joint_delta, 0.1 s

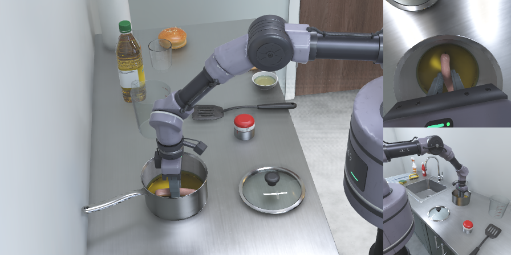R joints 9 78 59 -13 51 -14, 608 -93 24, -1 0 -100, 15 99 0, 24. Torso joints 361. Camera 612 1128 1254, -4 -77 -64, -99 10 -6

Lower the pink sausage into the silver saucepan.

R501503500505492500522
